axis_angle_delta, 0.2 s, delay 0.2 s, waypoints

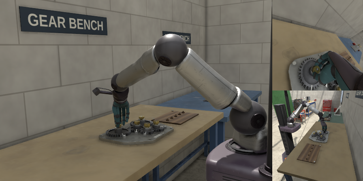R 632 15 913, 1 0 -100, 68 -74 0, 20, tips 15 30 124, 21 65 125, 4 65 125, -12 59 122, -28 61 109. Base. Camera -191 924 1241, 61 -78 -14, -79 -61 -3

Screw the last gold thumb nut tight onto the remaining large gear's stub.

position: 0.0 -0.1 0.0; rotation: 0.00 0.01 -1.00 19.7; gripper: 0.5; thumb: 0.3 2.6 -1.0; index: -0.1 -1.5 -0.5; middle: 0.0 -1.1 -0.4; ring: 0.0 0.0 0.0; little: 0.0 0.0 0.0
base: 0.0 0.0 0.0
